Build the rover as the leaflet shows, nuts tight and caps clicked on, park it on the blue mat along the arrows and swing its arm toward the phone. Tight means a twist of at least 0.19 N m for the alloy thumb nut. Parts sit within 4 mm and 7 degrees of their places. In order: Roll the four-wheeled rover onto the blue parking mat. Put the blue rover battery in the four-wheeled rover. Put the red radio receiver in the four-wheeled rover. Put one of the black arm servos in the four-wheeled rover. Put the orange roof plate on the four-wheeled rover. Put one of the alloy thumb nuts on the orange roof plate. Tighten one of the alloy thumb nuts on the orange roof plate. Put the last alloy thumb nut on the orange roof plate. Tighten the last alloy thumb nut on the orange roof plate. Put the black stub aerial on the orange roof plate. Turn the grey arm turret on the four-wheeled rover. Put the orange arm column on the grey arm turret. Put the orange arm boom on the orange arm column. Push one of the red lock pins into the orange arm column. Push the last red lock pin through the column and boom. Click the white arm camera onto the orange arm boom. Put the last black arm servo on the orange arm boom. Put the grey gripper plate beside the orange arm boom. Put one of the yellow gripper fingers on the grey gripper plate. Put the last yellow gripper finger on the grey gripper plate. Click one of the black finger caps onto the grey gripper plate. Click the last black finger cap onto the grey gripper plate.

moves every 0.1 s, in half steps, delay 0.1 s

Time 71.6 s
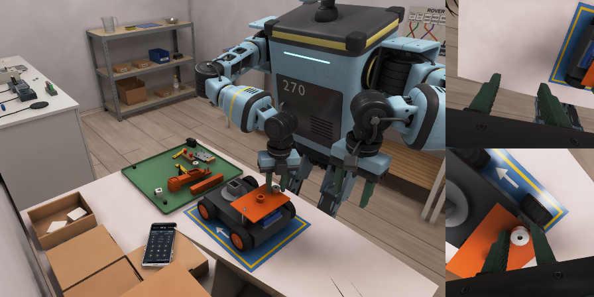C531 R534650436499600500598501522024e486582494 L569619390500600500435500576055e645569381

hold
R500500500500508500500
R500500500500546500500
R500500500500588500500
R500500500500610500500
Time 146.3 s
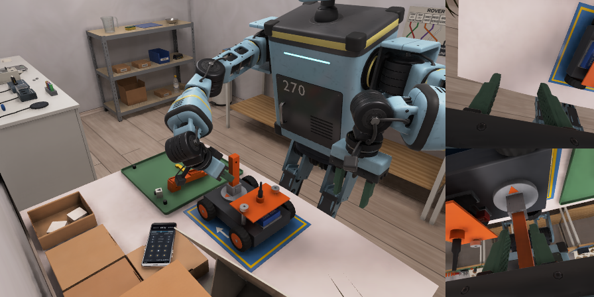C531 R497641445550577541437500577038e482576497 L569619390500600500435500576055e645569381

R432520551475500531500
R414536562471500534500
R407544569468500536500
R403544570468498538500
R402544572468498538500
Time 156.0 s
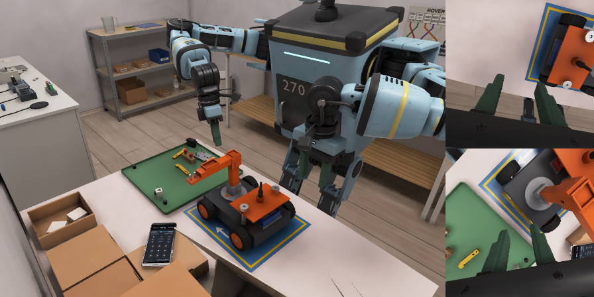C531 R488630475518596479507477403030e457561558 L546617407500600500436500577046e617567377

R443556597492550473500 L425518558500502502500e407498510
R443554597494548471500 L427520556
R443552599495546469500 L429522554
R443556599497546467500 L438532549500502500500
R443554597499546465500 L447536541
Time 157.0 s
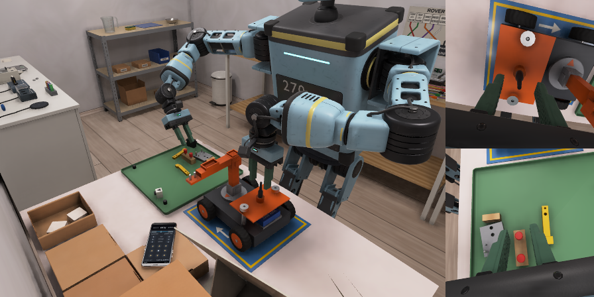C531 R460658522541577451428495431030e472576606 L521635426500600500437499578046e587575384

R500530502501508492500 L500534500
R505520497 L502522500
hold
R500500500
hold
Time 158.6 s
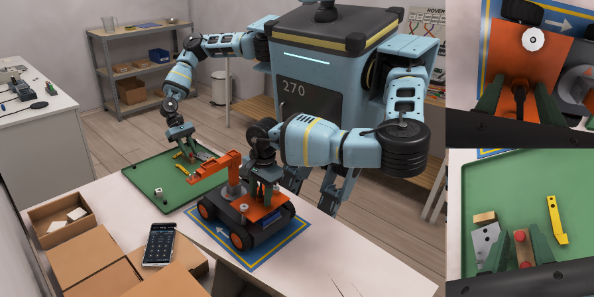C531 R463670520542574448423499436030e469580600 L522650427500600501437500578046e586583385

L500500500500500500460
L500500500500500500472
hold
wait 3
R500480500
R500458500
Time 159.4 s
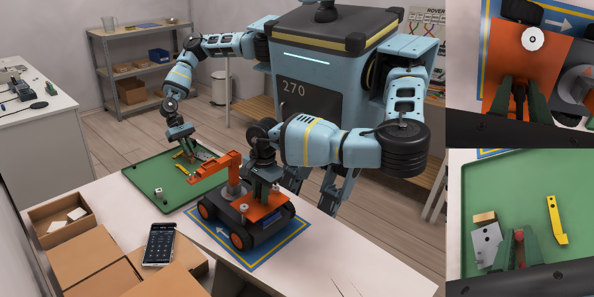C531 R463669520542574448423499436013e469580601 L522650427500600501437500578023e586583385

R502442498
R503440496503504496500
R506452487508514489500
R512468475515528480500
R517484464521540469500
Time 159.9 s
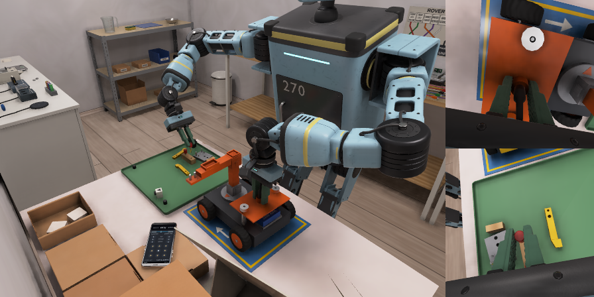C531 R464656518542574448419506442013e472576605 L522650427500600501437500578023e586583385

R523494457526550461500e483494475
R525496451531556458500
R524494449531558458500
R526498449531556456500
R526498449531556456500
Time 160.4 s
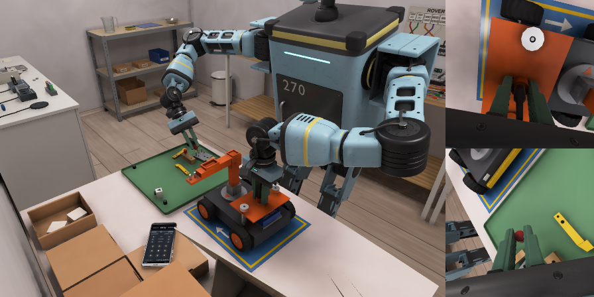C531 R471654505543573447412547492013e467575597 L522650427500600501437500578023e586583385

R526498449533558456500
R525498451533558456500e477484454
R525496451533556456500e478486454
R523496451533556454500e482496457
R524496449533556454500e483496453
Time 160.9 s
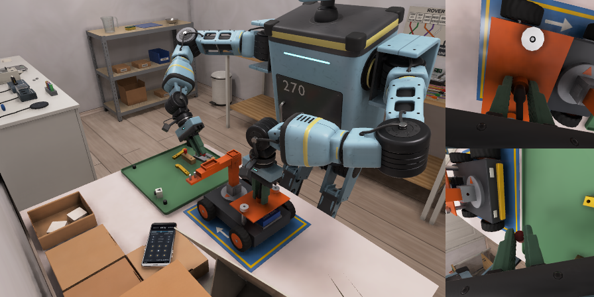C531 R477654493544571446443569544013e462573588 L522650427500600501437500578023e586583385

R526498449533556454500e483492449
R526496449533554454500e485494451
R525496451533554454500e487492450
R523498451533554454500
R524496449533556454500
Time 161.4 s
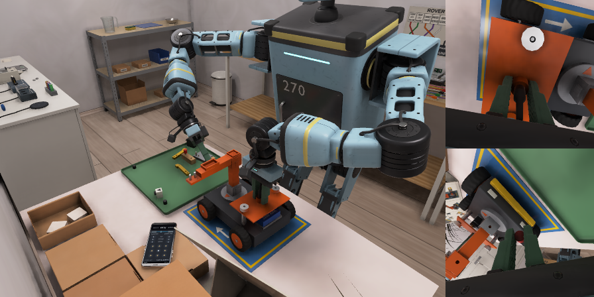C531 R484653480546570445505560580013e458572574 L522650427500600501437500578023e586583385

R526498449533554454500
R525496451533552454500
R523496455531548458500
R520498459528544462500
R515498468521534471500
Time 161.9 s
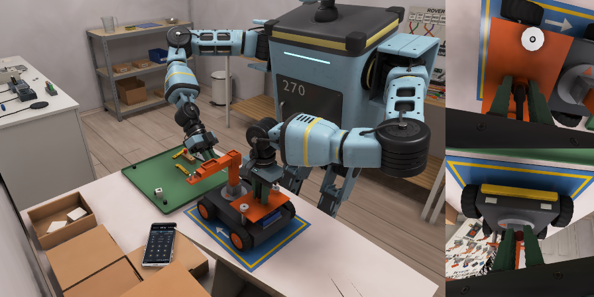C531 R491652466546568443563521575013e456567557 L522650427500600501437500578023e586583385

R509498479515524480500
R506498489508512489500
hold
hold
hold
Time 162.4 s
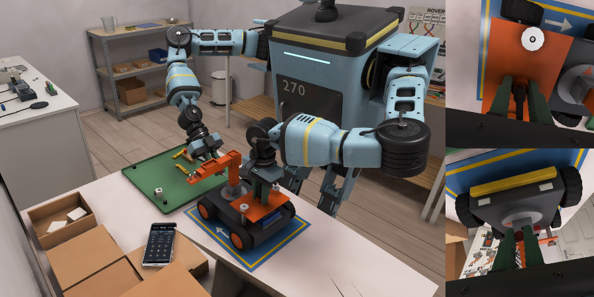C531 R493651461546567442578500563013e457565551 L522650427500600501437500578023e586583385

R502518502
R504534503
R506532499
R505520495
R507510491
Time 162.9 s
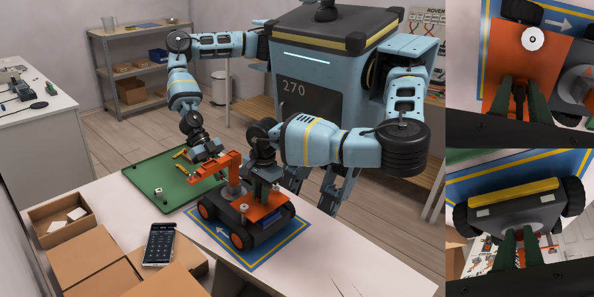C531 R494657461547567442578500563013e456570550 L522650427500600501437500578023e586583385

R508502489
R510500489
R510500489
R507500493
hold
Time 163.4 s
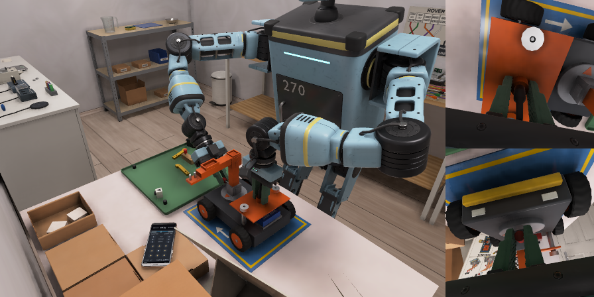C531 R496658458546567442578501563013e457570547 L522650427500600501437500578023e586583385

hold
R507500491
R515500482
R519500479
R517500480
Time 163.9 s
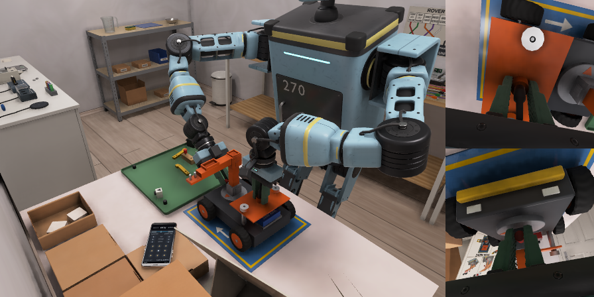C531 R498658456547567442578501563013e457570544 L522650427500600501437500578023e586583385

R512500488
R505500497
hold
hold
R500500500500500500511
R500500502
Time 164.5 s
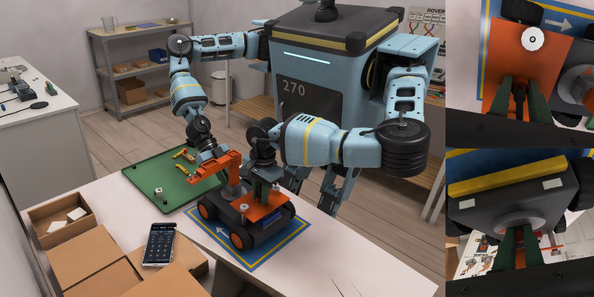C531 R500658453546567442578501563013e458570541 L522650427500600501437500578023e586583385

hold
hold
hold
hold
R490488511500498500500
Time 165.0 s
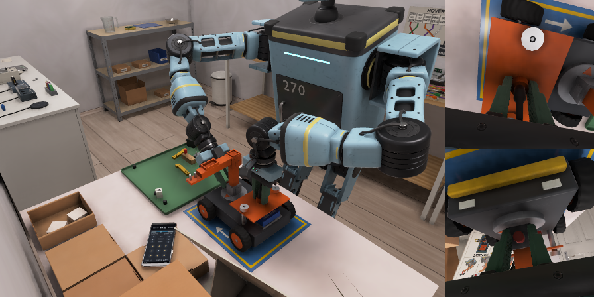C531 R500658454546567442578501563024e458570541 L522650427500600501437500578023e586583385

R482476526497496504500
R471478542494490515500
R469486558488482528507
R463496569483472544500
R462504575480466552500
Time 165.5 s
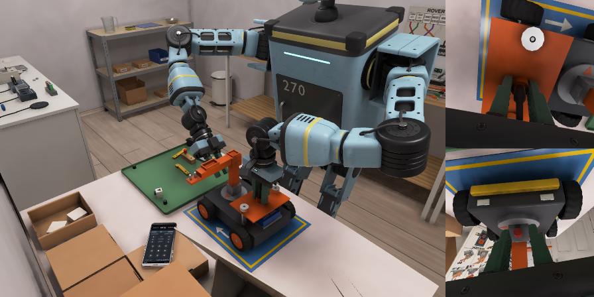C531 R492654466540571442566521572031e457562553 L522650427500600501437500578023e586583385

R471506558486470542500
R482506540492478529500e502486529
R486504528493484523500e502496529
R486504528493486521500e501502535
R485502530495486521500e502504539
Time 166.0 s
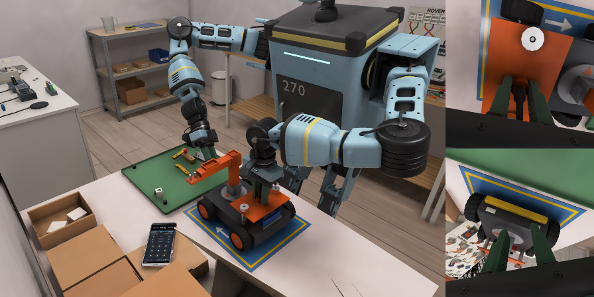C531 R487655477531575441542544579031e457559561 L522650427500600501437500578023e586583385

R485504532494484523500e504508543
R478502541493476531500e509514562
R474506555492470539500e514524581
R470506562491466545500e522534596
R465508574490460553500e536542613
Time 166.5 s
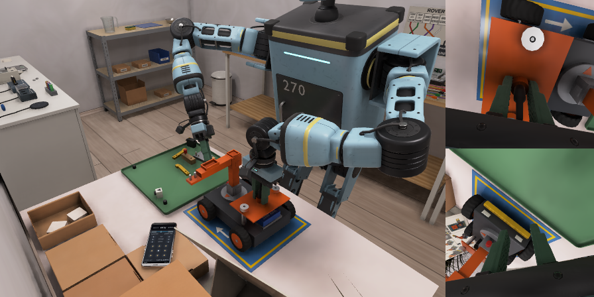C531 R481656489521579442510557581031e459562576 L522650427500600501437500578023e586583385

R457506583491454561500e551546621
R457506587495452564500e562542616
R458508589499452563500e569536605
R457506587501450563500e575526594
R457508587505450563500
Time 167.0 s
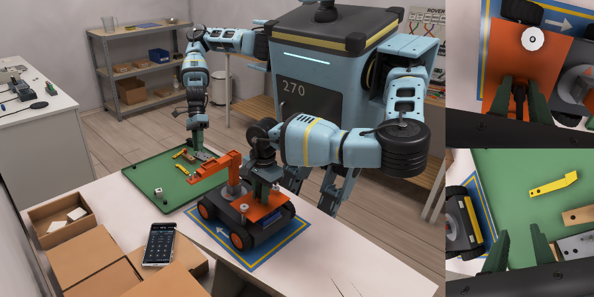C531 R470657511501582442445549568031e473573607 L522650427500600501437500578023e586583385

R457508587507452562500
R458506579508454558500e559494553
R464510563509462548500e539492534
R471516542507472535500e520494517
R481524517505484521500
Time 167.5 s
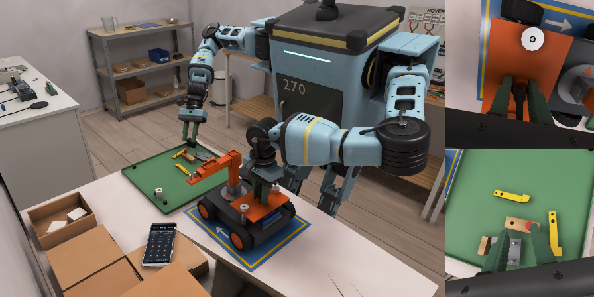C531 R459660531482581444408506539031e489574623 L522650427500600501437500578023e587582386

R488520498502494510500
R495510493
hold
hold
R497514491
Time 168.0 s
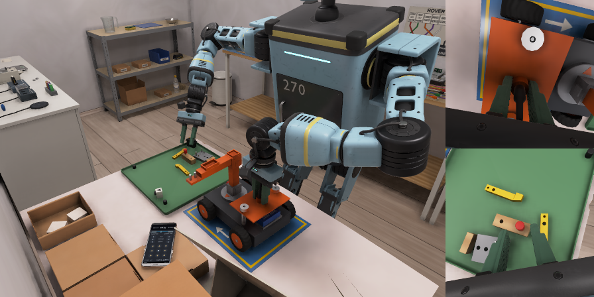C531 R457663532479580444406499534031e488574622 L522650427500600501437500578023e587583386

R493528481500500498500
R491532476
R495530479
R498518488
hold
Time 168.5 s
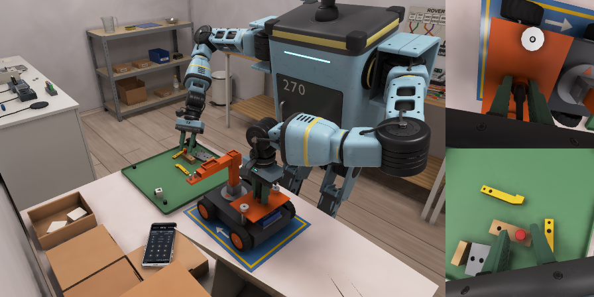C531 R456670527480581444406500534031e480576615 L522650427500600501437500578023e587583386

hold
R500500502498500500469
hold
R500500500500500500500
hold
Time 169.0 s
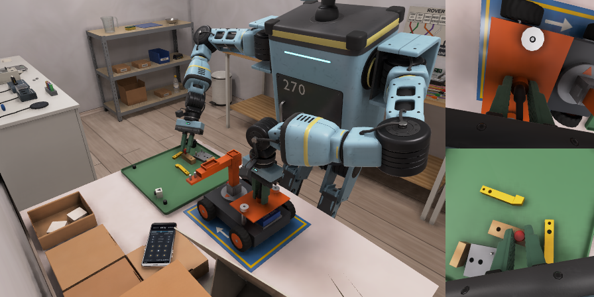C531 R456670527480580444406500534014e480576615 L522650427500600501437500578023e587583386

hold
hold
R500480500
R500458500
R500440498
R503436494499504494500
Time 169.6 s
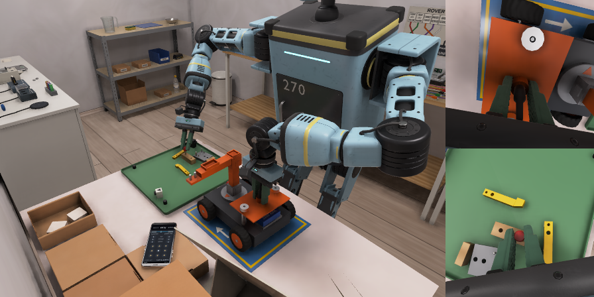C531 R456666527480580444406500534014e482575617 L522650427500600501437500578023e587583386

R511444477497514481500
R522456461493524467500
R531464442491534452500
R539468429491544440500
R544468422492548434500
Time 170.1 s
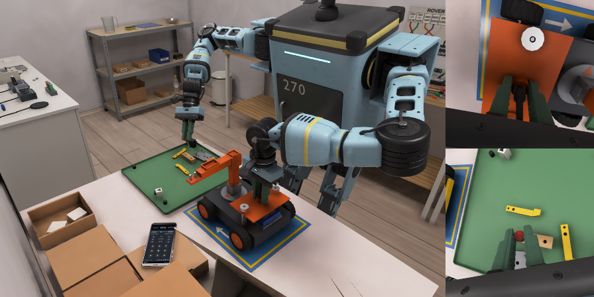C531 R460652519489581443416523549014e483574618 L522650427500600501437500578023e587583386

R544468422494550430500
R544466422498550431500
R544466420502548430500
R546466422506548430500
R544466422509548428500
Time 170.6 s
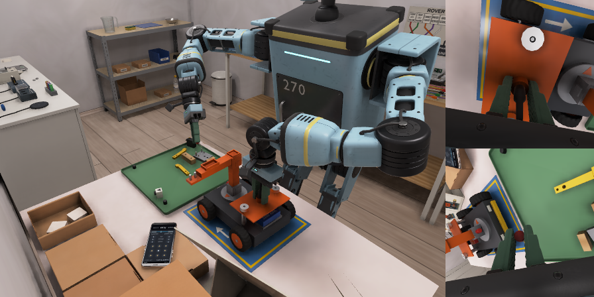C531 R473642496516578440483562576014e468573599 L522650427500600501437500578023e587583386

R544464422513546429500
R544464422515546429500
R544464422519544430500
R544464422521542428500
R541466427522538433500
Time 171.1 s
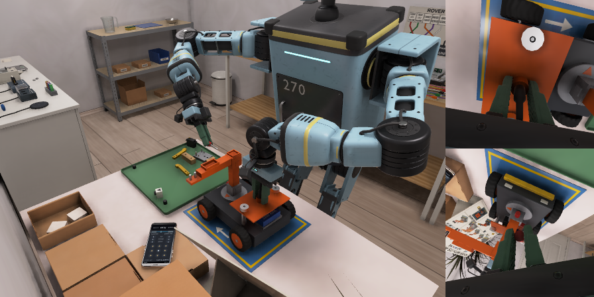C531 R485632475539569439552538576014e460573580 L522650427500600501437500578023e587583386

R536470435523532441500
R527476452519522456500
R519484466513516470500
R509492483506508485500
hold
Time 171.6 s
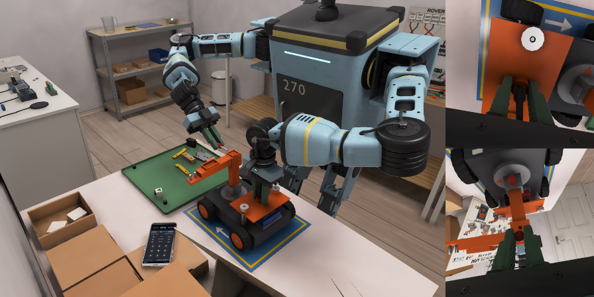C531 R493626461552560439577498564014e457574569 L522650427500600501437500578023e586583386

R500500500498500500500
R500500502
R500500502500500500500
R500502500
R500518500
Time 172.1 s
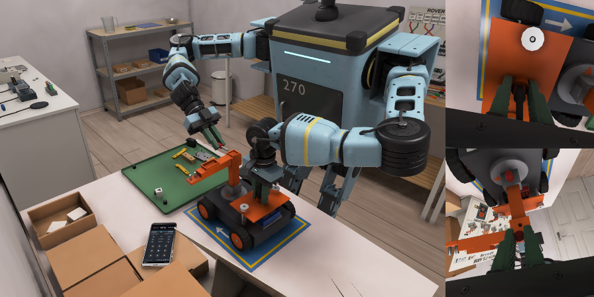C531 R493626461553559439577496564014e457574568 L522650427500600501437500578023e587583386

R500532500502502500500
R502532498
R505520495
R507510491500500502500
R508504489
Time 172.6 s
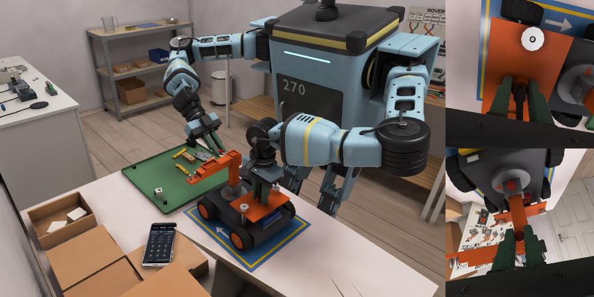C531 R494632460553559439578496563014e457577567 L522650427500600501437500578023e587583386

R510500487
R510500487
R507500493
hold
R500498500
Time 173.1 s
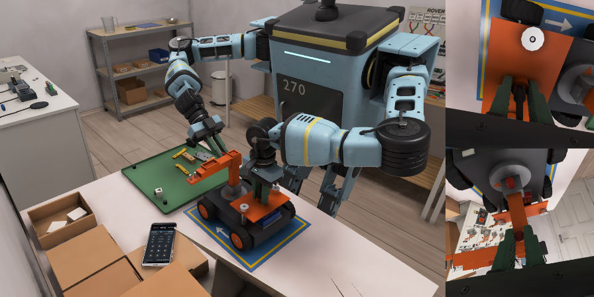C531 R496632457552560439578497563014e457576563 L522650427500600501437500578023e587583386

hold
hold
hold
R507500491
R515500482
R520500477
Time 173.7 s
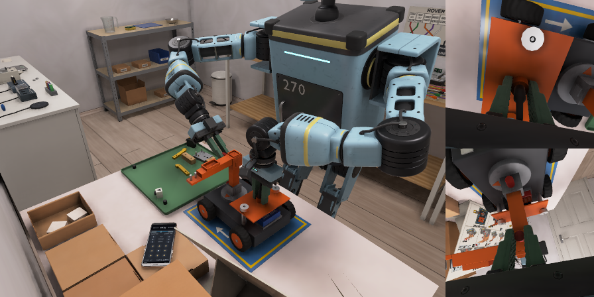C531 R498632456552560439578497563014e457576561 L522650427500600501437500578023e587583386

R517500478
R510500487
hold
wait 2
R500500502500500500510 L500500500500500500519
hold
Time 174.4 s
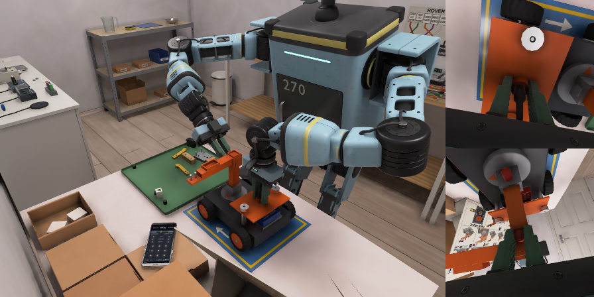C531 R500632453552560439578497563014e457575558 L522650427500600501437500578023e587583386

hold
hold
hold
hold
R488490512 L500480500
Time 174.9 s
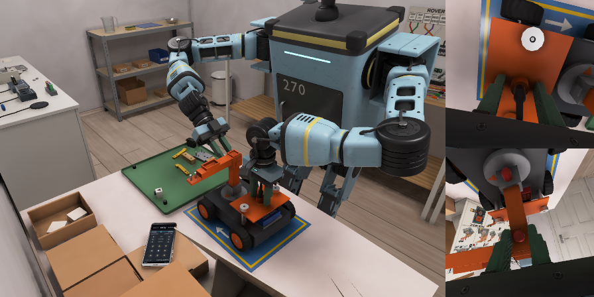C531 R500632453552560439578497563024e457575558 L522650427500600501437500578042e587583386

R474482524501498504500 L500456500
R457492528501492518500 L498430500
R446514524501484535514 L500416498
R430538520503474551500 L509410491e512450488
R417554516507466564500 L525416480e529450482
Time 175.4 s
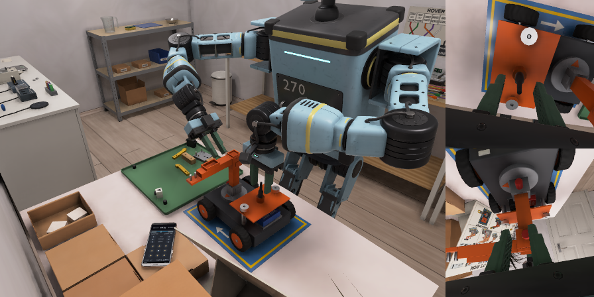C531 R489633459545569443571510569038e456571562 L523634427500600500437500578042e588573384

R411564517510458568500 L553438457
R408560519514454569500e500472460 L576458439
R408562521518452567500e501474452 L594480427
R404558518523450564500 L598490424
R404560520527448561500 L599496422
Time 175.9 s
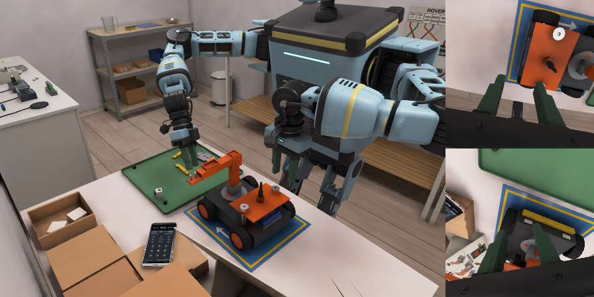C531 R467647463517591463529532590038e456567554 L538621415500600500437500578042e607568378

R406558520530448557500 L596496423
R414556518531452549500 L592496429
R425552515528458541500e507526453 L582496435
R448548508520472527500e507534469 L562498451
R471542504510488514500 L541498468
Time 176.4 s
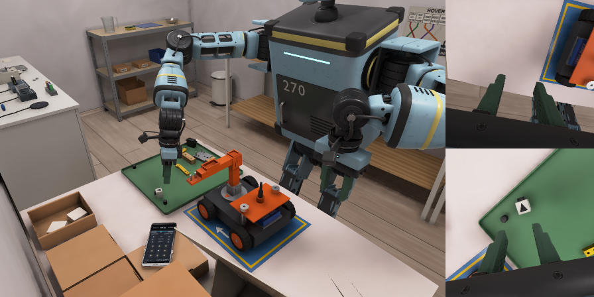C531 R444662468482598488474507596038e458569540 L563620395500600501437499578042e639569379

R488526500503496505500 L520500485
hold
hold
hold
hold
R496516497502500500500
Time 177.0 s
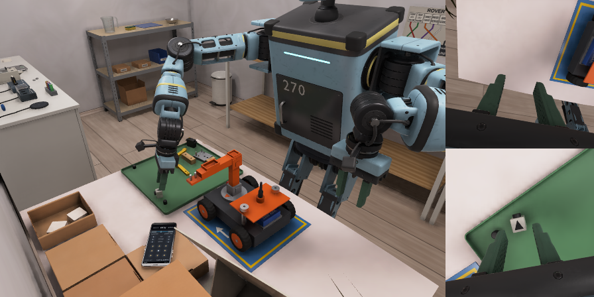C531 R440668468476597491468501595038e459573537 L569620391500600500437500578042e646569381

R493530495502498500500
R491538495
R490534497
R496520497
hold
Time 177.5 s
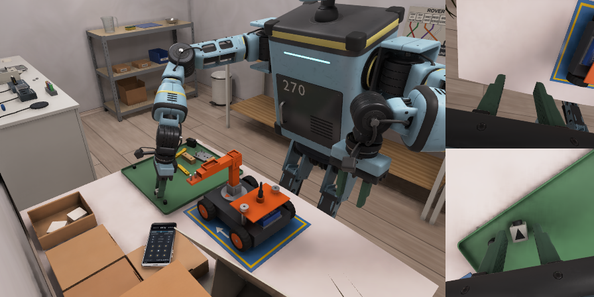C531 R438676467477597492467500594038e460578534 L569620391500600500437500578042e646569381

R500500500
R500500502500500500462
hold
R498500500
hold
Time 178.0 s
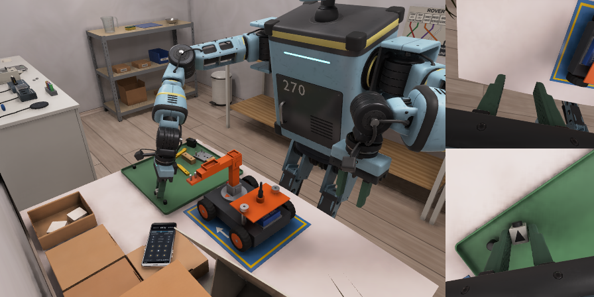C531 R438676467476597492467500594021e460578534 L569620391500600500437500578042e646569381

hold
hold
R502482500
R502460500
R500442498500498500500 L500498500
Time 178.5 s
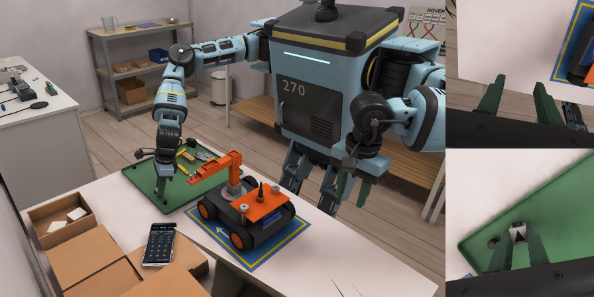C531 R438672467476597492467500594021e459576535 L569620391500600500437500578042e646569381

R509438497502494498500
R530432490502492498500e497452506
R553430484502490498500e500448500
R576428477502488498500e505450495
R587424473500488498500e508450489
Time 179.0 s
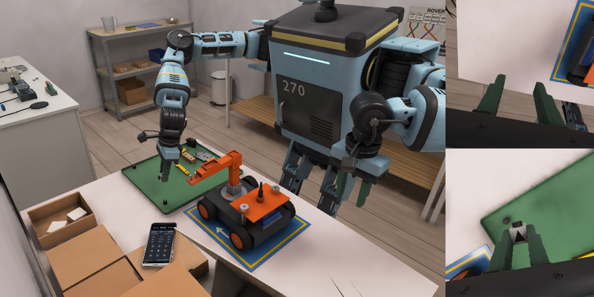C531 R446656465478597491461499592021e459566537 L569620391500600500437500578042e645569381

R591422473500488498500
R591428475502488498500
R591424471502488498500
R591424471502488498500
R591424473502488498500
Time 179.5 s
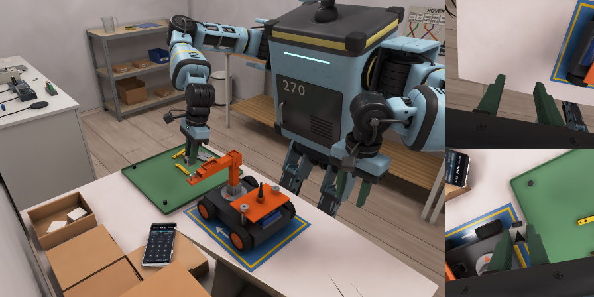C531 R471635457480597490451499587021e462553532 L569620391500600500437500578042e645569381

R591426473500488498500e527452466
R591426473500488498500e532450462
R589428475500488498500
R576442477502488498500
R561458481500490498500
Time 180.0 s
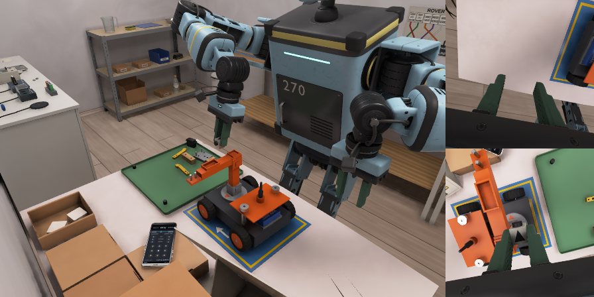C531 R495615451482598488441499581021e469541523 L569620391500600500437500578042e645569381

R543486486500492498500
R523508493500494500500
R509524497500496500500
R502532500
R500530500
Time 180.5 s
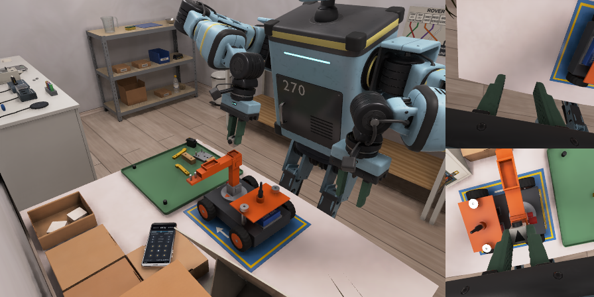C531 R503616448483598488436499577021e473540517 L569620391500600500437500578042e645569381

R500520500
R500508500
hold
hold
R500502498
R500506498502500500500
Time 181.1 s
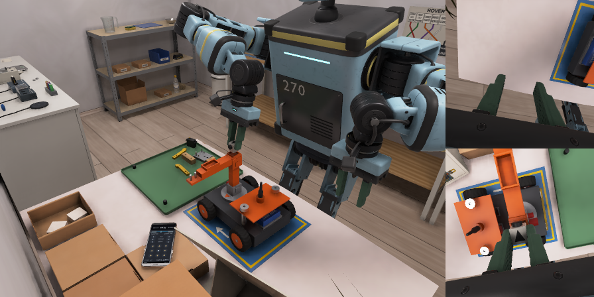C531 R503618448483598487436499577021e472542517 L569620391500600500437500578042e645569381

R500510498
R500512500
R500514500
R500512500
R500508500
